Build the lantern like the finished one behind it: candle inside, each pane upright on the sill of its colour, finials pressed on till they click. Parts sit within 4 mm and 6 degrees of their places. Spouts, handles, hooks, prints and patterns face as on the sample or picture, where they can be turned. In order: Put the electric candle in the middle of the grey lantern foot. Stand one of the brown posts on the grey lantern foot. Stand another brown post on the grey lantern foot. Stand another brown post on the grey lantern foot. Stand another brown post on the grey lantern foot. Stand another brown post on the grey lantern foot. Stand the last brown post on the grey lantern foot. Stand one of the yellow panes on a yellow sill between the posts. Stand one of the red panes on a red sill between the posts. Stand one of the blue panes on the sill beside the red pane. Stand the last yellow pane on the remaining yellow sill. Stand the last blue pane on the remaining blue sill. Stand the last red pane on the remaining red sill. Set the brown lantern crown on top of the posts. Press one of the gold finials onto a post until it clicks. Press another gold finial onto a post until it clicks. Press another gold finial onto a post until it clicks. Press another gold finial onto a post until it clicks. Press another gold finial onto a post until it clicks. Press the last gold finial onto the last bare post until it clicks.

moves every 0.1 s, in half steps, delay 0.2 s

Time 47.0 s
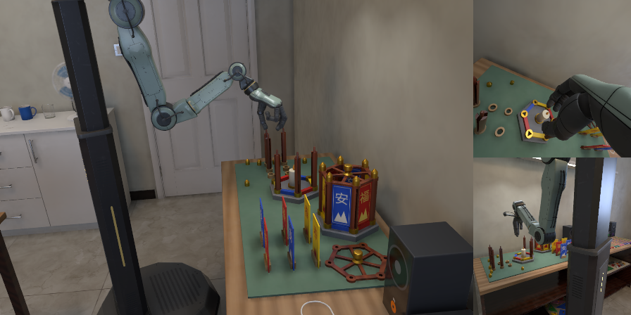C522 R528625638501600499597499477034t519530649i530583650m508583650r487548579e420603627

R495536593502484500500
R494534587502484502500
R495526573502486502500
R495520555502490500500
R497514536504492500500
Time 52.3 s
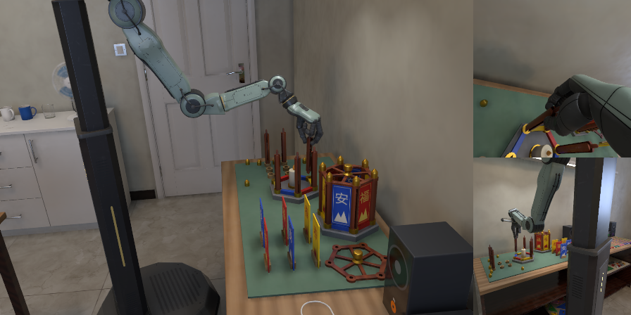C522 R566638625501600499590498455014t520541648i531574650m508573650r487552567e451592628

hold
hold
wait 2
R498504500500502498500
R498510498498504498500
R496518498498506498500
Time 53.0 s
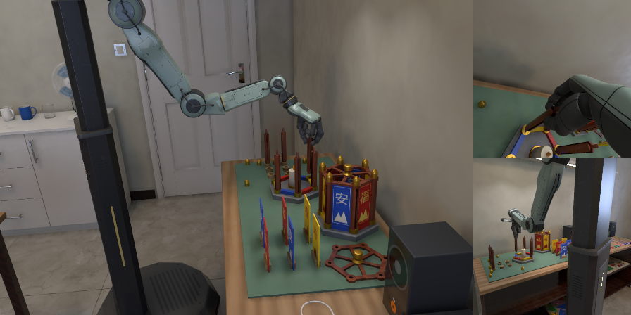C522 R566639625502600499589497455014t520541648i531574650m508573650r487552567e451592628

R496524500500506498500
R498526500
R500524500
R500516500
R500510500
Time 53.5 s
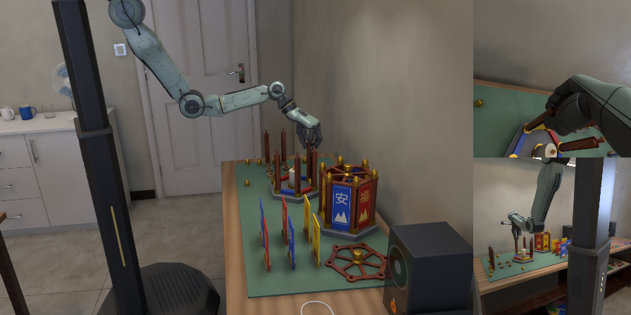C522 R565645625503600498587496451014t520541648i531574650m508573650r487552567e449593628

hold
hold
Rt501516495i498490497m500492496
R500502500t500505499i499497499m500497499
Rt500499500i500501500m500501500
hold
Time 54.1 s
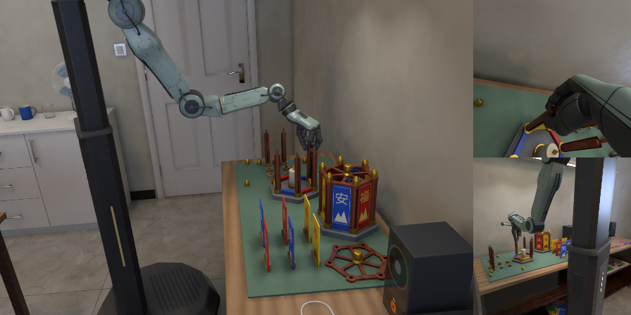C522 R566646625503600498587496451014t520540648i531574650m508574650r487552567e449593628

Ri500501500m500501500
R500500500t500500499i500501500m500501500
Rt500498500i500503500m500503500
R500496500t500493500i500507500m500507500r500498503
R500486500t500490500i500508500m500508500r500497507
R500468502t500493500i500504500m500505500r500497508
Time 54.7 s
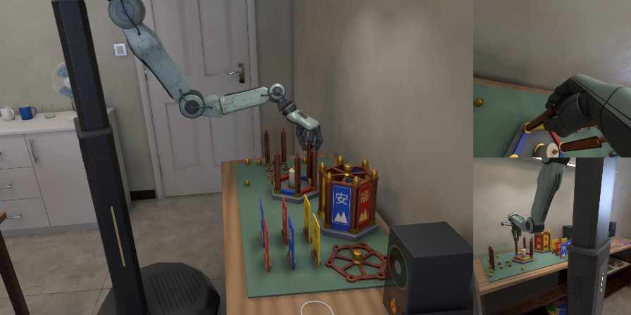C522 R565646625503600498587496451020t520537648i531577650m508577650r487552567e449593628

R500446502r500498508
R500424502
R499406506r500500504
R494404519500498502500
R486422540500494502500
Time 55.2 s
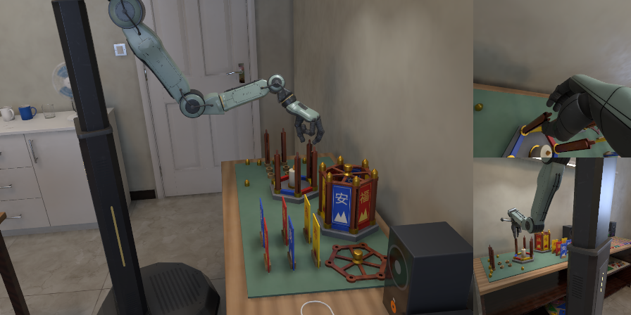C522 R565632626504600498587496451035t519529648i531583650m508583650r487548578e451592629

R480450562500490502500i499500500
R472486583500486504500
R469516593500484504500
R469532595500484502500
R469538593500486502500
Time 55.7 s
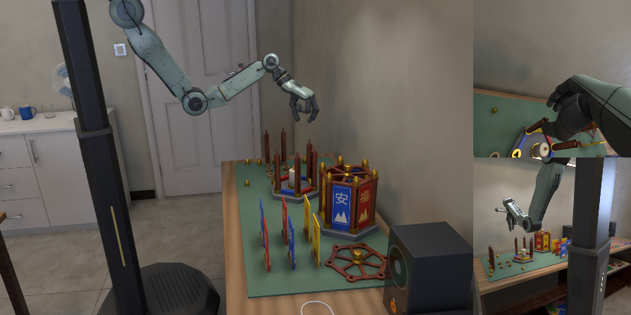C522 R560618641502600498591497459035t519529648i530583650m508583650r487549580e450592634

R467540594502486502500
R467540594502484502500
R469540593502484502500
R470536589502486502500
R475532577502488502500
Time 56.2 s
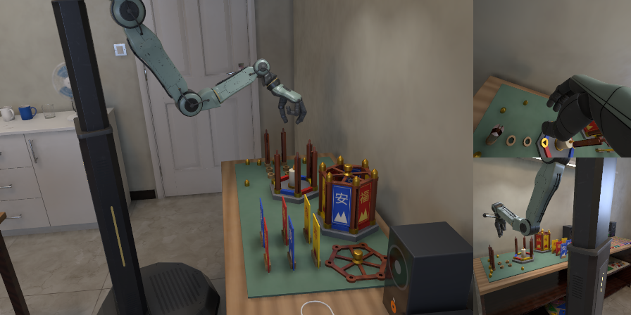C522 R551629667501600499596499473035t519529648i530583650m508583650r487549580e443594641

R481524558502490502500
R488514537502494502500
R492508521502496500500
R497504508
hold
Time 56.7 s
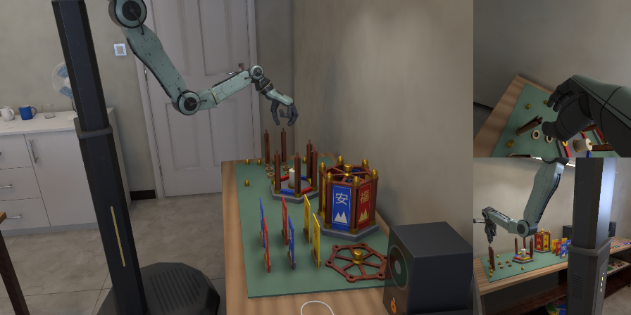C522 R546636684500600499598500482035t519529648i530583650m508583650r487549580e441594645

hold
hold
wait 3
R500510500
R500524500500502500500
R502544500500504500500
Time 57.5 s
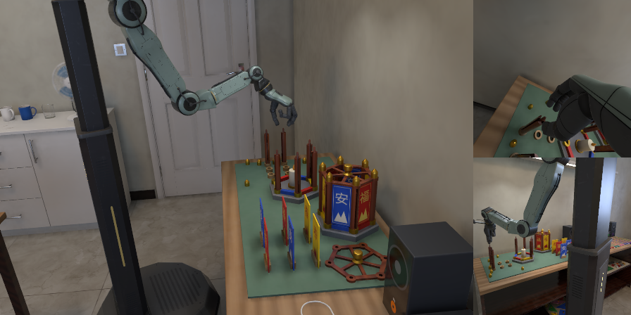C522 R545636685500600500598500482035t519529648i530583650m508583650r487549580e441595645

R502558500500504500500t500501500i500498500m500498500
R502554500500504500500t500504500i500495500m500495500
R500542500m500495500
R500526500t500504500i500495500m500495500
R498512500t500504500i500495500m500495500
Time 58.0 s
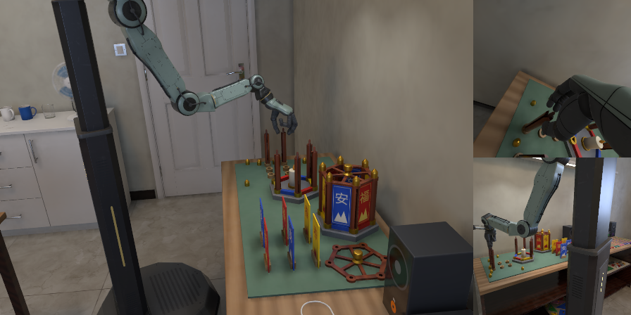C522 R546649684500600500598500479029t519531648i530580650m508580650r487549580e440595645

R500504500500502500500i500495500m500495500
Rt500503500i500495500m500495500
Rt500504500i500495500m500495500
Rt500499500i500499500m500498500
Rt501508498i500496498m500497498r500500499
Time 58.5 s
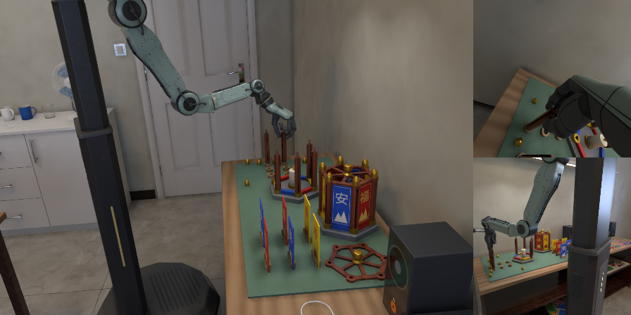C522 R546651684500600500598500478019t520535649i530573650m508573650r487549580e441595645

Rt501517495i499493497m499493496r500500496
Rt502524492i498490496m499490495
Rt502522493r500500496
Ri498489497r500500497
Rm500490496r500500497
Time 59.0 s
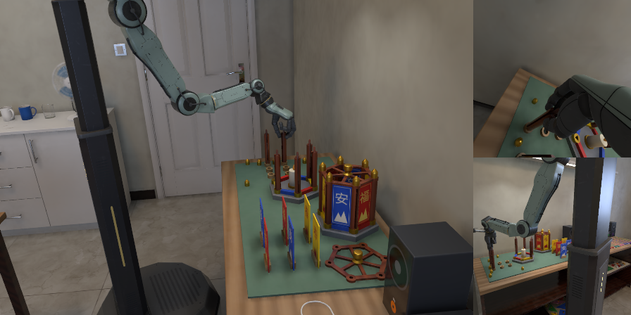C522 R546651684500600500598500478015t520538648i531572650m508571649r487549576e440595645

R500496500r500500497
R500488500i498489496r500501497
R500476500
R500454498r500501497
R497434494500498500500
